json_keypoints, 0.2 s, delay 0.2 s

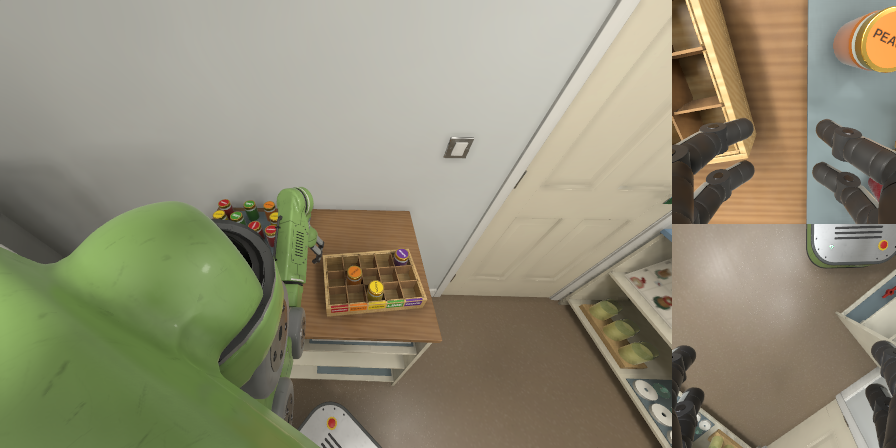R 379 -370 1065, 0 0 -100, 0 100 0, 126, tips 18 -74 147, 18 74 147, -18 74 147, -18 -74 147. L 384 453 996, 5 2 -100, -57 82 -1, 46, tips 19 31 147, 18 -31 147, -18 -31 146, -18 31 146. Base. Head 42 47. Camera 92 53 1673, 51 46 -73, 67 -74 0
{"right": {"points": [379.4, -370.1, 1184.9, 379.2, -442.9, 1064.7, 379.1, -296.8, 1065.0], "thumb": [18.4, -73.8, 146.7], "index": [18.4, 73.6, 146.7], "middle": [-18.4, 73.6, 146.7], "ring": [-18.4, -73.6, 146.7]}, "left": {"points": [377.3, 450.7, 1115.9, 364.9, 480.5, 995.7, 402.8, 426.4, 996.5], "thumb": [19.0, 31.0, 146.7], "index": [18.4, -31.0, 146.6], "middle": [-18.4, -31.2, 146.5], "ring": [-18.4, 31.3, 146.4]}, "base": [0.0, 0.0, 0.000], "head": [0.733, 0.822]}

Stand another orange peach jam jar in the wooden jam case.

{"right": {"points": [379.0, -370.0, 1185.2, 378.9, -442.9, 1065.2, 378.9, -296.8, 1065.3]}, "left": {"points": [313.0, 526.0, 1111.4, 310.8, 561.3, 992.0, 338.9, 501.5, 992.1], "thumb": [19.0, 31.1, 146.7], "index": [18.4, -30.8, 146.6], "middle": [-18.4, -31.3, 146.4], "ring": [-18.4, 31.0, 146.4]}, "base": [-0.1, 0.1, 0.000], "head": [0.730, 0.821]}
